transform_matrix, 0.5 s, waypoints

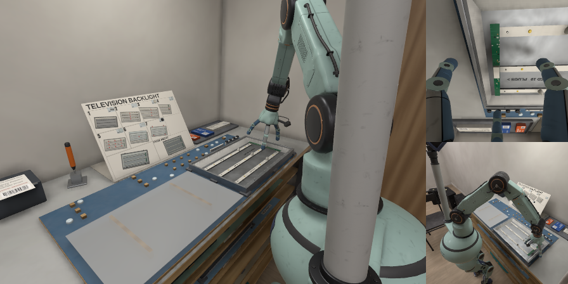R 343 -426 62, 18 -2 -98, 53 85 8, 142, tips 0 -82 146, 71 41 146, -70 41 147. Base. Camera -83 498 440, 58 -73 -37, -78 -62 1
matrix: -0.831 0.527 0.177 0.343 0.532 0.847 -0.022 -0.426 -0.162 0.076 -0.984 0.062; gripper: 0.142; thumb: 0.000 -0.082 0.146; index: 0.071 0.041 0.146; middle: -0.070 0.041 0.147
base: 0.000 0.000 0.000

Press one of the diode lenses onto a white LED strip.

matrix: -0.836 0.522 0.169 0.391 0.519 0.852 -0.062 -0.391 -0.176 0.036 -0.984 0.080; index: 0.071 0.041 0.147; middle: -0.071 0.041 0.147
